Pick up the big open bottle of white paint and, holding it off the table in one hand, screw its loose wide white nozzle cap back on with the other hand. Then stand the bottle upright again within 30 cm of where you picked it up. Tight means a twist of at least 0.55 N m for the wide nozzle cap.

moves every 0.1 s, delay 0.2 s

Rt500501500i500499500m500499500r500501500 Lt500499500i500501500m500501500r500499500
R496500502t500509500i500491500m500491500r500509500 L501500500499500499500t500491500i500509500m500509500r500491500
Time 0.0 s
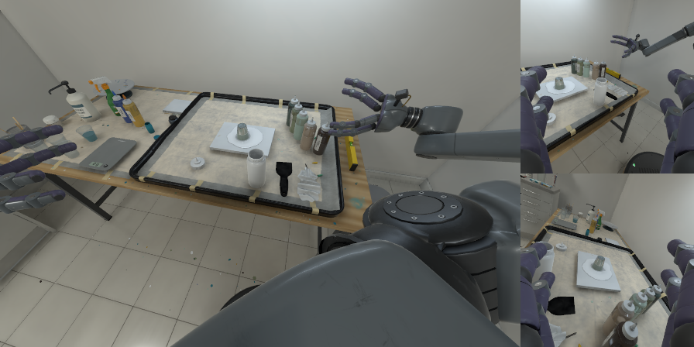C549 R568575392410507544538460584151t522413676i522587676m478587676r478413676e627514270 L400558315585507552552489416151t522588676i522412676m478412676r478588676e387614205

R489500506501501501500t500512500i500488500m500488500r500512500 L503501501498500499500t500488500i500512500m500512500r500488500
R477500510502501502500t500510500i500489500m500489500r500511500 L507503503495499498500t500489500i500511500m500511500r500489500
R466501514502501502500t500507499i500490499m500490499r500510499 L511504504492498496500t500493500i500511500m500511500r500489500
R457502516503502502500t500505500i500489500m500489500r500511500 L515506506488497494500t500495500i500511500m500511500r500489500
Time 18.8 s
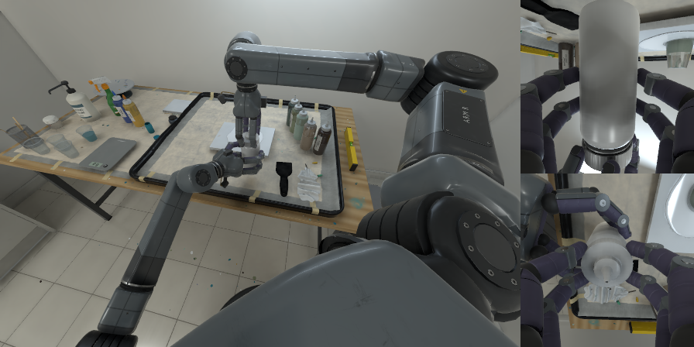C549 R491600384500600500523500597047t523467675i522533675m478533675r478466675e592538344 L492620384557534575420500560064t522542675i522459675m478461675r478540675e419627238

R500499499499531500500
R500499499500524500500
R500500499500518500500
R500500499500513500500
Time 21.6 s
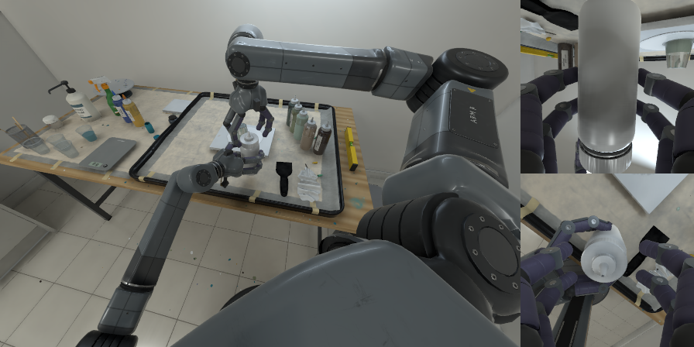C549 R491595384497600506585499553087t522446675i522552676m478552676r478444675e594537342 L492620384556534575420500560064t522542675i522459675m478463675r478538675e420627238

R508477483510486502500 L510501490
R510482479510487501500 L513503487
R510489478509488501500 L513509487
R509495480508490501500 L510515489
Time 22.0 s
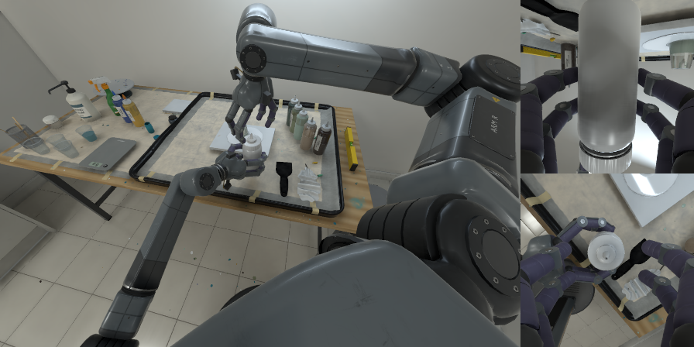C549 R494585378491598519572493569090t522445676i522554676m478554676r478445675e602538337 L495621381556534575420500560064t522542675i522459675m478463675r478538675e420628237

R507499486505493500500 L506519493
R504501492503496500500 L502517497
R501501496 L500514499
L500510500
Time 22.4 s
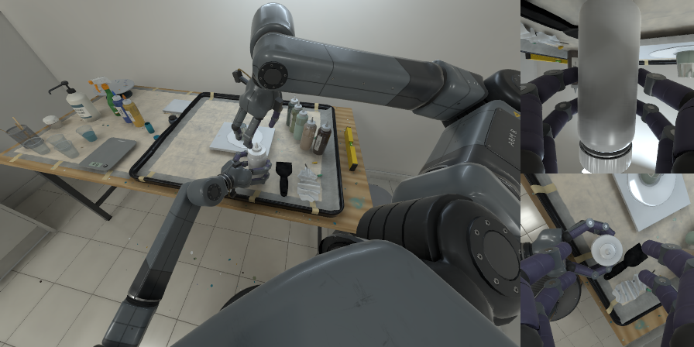C549 R497582371487595528562486577090t522445676i522554676m478554676r478445675e609542330 L499628377556534576420500560064t522542675i522459675m478463675r478538675e422630232

L500506499
L500503499
L500501499
hold
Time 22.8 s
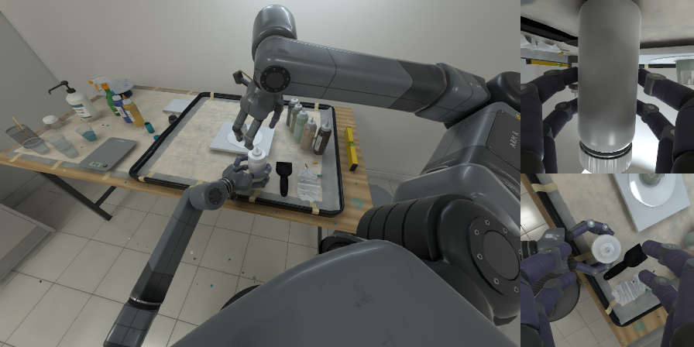C549 R498583370486595529561486578090t522445676i522554676m478554676r478445675e610543329 L499632377556534576420500560064t522542675i522459675m478463675r478538675e422630231

hold
L500499500
hold
hold
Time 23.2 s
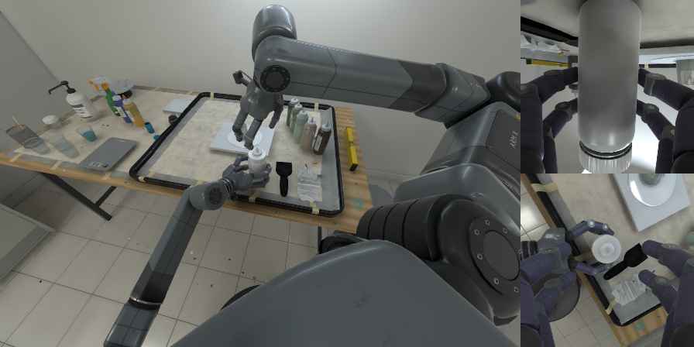C549 R498583370486595528561486578090t522445676i522554676m478554676r478445675e610543329 L499632377556534576420500560064t522542675i522459675m478463675r478538675e422630231

hold
L500501499500499500500t500488498i500518497m500516497r500484497
L500501499500498500500t500498500i500503500m500503500r500497500
Lt500501500i500499500m500499500r500501500
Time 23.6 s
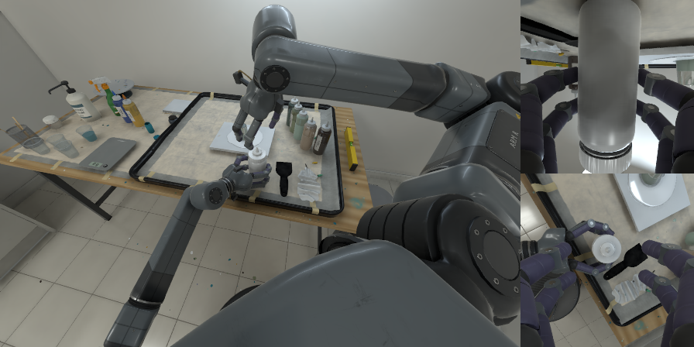C549 R498583370486595528561486578090t522445676i522554676m478554676r478445675e610543329 L499632377556534576420500560064t522542675i522459675m478463675r478538675e422630231

Lt500502500i500498500m500498500r500502500
Lt500502500i500498500m500498500r500502500
L499501497t500505500i500495500m500492500r500507500
L496498493t500515500i500486500m500481499r500517500
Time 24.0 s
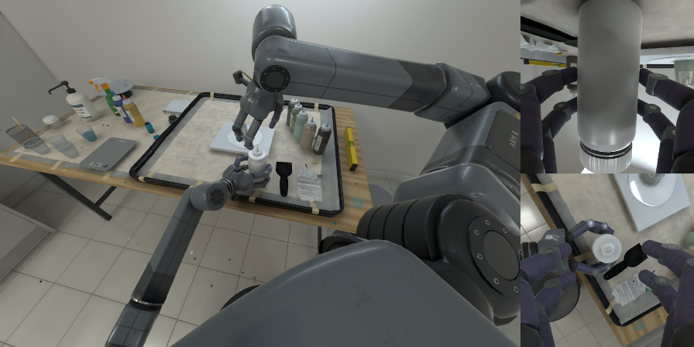C549 R498583370486595528561486578090t522445676i522554676m478554676r478445675e610543330 L499632377555534576419500558070t522545676i522456676m478460676r478541675e423631231

L492493488t500519500i500483500m500479500r500524499
L486489482t500511500m500486500r500516500
L482486476t500502500r500505500
L480482472m500499500
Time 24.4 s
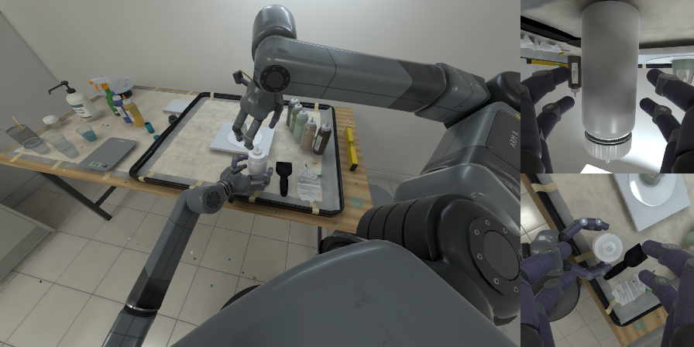C549 R498583370486595528561486578090t522445676i522554676m478554676r478445675e610543330 L496631373555535576419500558102t522563676i522442676m478440676r478562676e421631228

L480479471
L481478473500500499500
L484479476r500499500
L488484482
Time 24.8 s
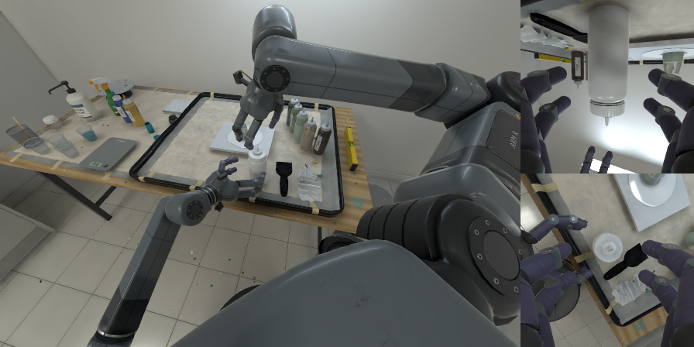C549 R498583371486595528561486578090t522445676i522554676m478554676r478445675e610543330 L487623361554534577419500558105t522562676i522438676m478438676r478563676e415630217

L492488489
L496494495
hold
hold
